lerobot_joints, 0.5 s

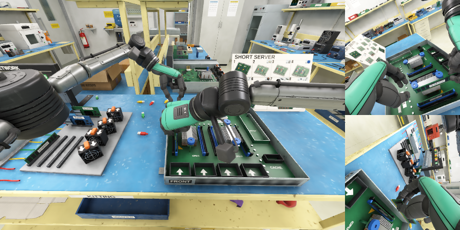R joints 113 49 -98 126 78 -45 -13, 451 -8 139, 49 -2 -87, 1 100 -1, 0, tips 14 40 124, 23 54 125, 4 54 125, -10 43 56, -22 42 51. L joints 103 12 -88 39 138 -84 -57, 590 -8 176, -25 -17 -95, -4 98 -17, 15, tips 15 -32 125, 24 -62 126, 6 -62 126, -10 -40 66, -21 -39 60. Torso joints 219. Base. Camera 160 -1 431, 79 0 -62, 0 -100 0
{"right_j1.pos": 113.0, "right_j2.pos": 48.6, "right_j3.pos": -98.0, "right_j4.pos": 126.5, "right_j5.pos": 77.9, "right_j6.pos": -45.3, "right_j7.pos": -13.3, "right_grip.pos": 0, "right_thumb_x.pos": 13.8, "right_thumb_y.pos": 40.2, "right_thumb_z.pos": 124.1, "right_index_x.pos": 22.8, "right_index_y.pos": 53.8, "right_index_z.pos": 125.1, "right_middle_x.pos": 4.3, "right_middle_y.pos": 53.8, "right_middle_z.pos": 125.2, "right_ring_x.pos": -9.9, "right_ring_y.pos": 43.1, "right_ring_z.pos": 55.6, "right_little_x.pos": -21.8, "right_little_y.pos": 41.9, "right_little_z.pos": 51.1, "left_j1.pos": 103.4, "left_j2.pos": 12.0, "left_j3.pos": -87.5, "left_j4.pos": 39.1, "left_j5.pos": 137.7, "left_j6.pos": -83.6, "left_j7.pos": -57.1, "left_grip.pos": 16, "left_thumb_x.pos": 15.1, "left_thumb_y.pos": -31.6, "left_thumb_z.pos": 124.6, "left_index_x.pos": 23.6, "left_index_y.pos": -61.7, "left_index_z.pos": 125.5, "left_middle_x.pos": 6.1, "left_middle_y.pos": -61.8, "left_middle_z.pos": 125.7, "left_ring_x.pos": -9.7, "left_ring_y.pos": -40.0, "left_ring_z.pos": 66.1, "left_little_x.pos": -21.1, "left_little_y.pos": -39.4, "left_little_z.pos": 59.7, "t1.pos": 218.6, "forward.pos": 0.0, "left.pos": 0.0, "turn_left.pos": 0.0}

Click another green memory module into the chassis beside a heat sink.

{"right_j1.pos": 113.1, "right_j2.pos": 48.3, "right_j3.pos": -98.0, "right_j4.pos": 126.4, "right_j5.pos": 77.7, "right_j6.pos": -45.4, "right_j7.pos": -13.0, "right_grip.pos": 0, "right_thumb_x.pos": 16.3, "right_thumb_y.pos": 64.2, "right_thumb_z.pos": 114.0, "right_index_x.pos": 20.7, "right_index_y.pos": 41.6, "right_index_z.pos": 119.9, "right_middle_x.pos": 5.1, "right_middle_y.pos": 42.0, "right_middle_z.pos": 118.9, "right_ring_x.pos": -10.1, "right_ring_y.pos": 42.5, "right_ring_z.pos": 55.9, "right_little_x.pos": -21.3, "right_little_y.pos": 41.5, "right_little_z.pos": 51.5, "left_j1.pos": 103.4, "left_j2.pos": 12.3, "left_j3.pos": -87.5, "left_j4.pos": 39.4, "left_j5.pos": 137.8, "left_j6.pos": -83.6, "left_j7.pos": -57.1, "left_grip.pos": 16, "left_thumb_x.pos": 15.3, "left_thumb_y.pos": -31.6, "left_thumb_z.pos": 124.6, "left_index_x.pos": 23.6, "left_index_y.pos": -61.7, "left_index_z.pos": 125.5, "left_middle_x.pos": 6.0, "left_middle_y.pos": -61.9, "left_middle_z.pos": 125.7, "left_ring_x.pos": -9.7, "left_ring_y.pos": -39.9, "left_ring_z.pos": 66.0, "left_little_x.pos": -20.8, "left_little_y.pos": -39.5, "left_little_z.pos": 59.0, "t1.pos": 218.6, "forward.pos": 13.7, "left.pos": -108.2, "turn_left.pos": 0.3}
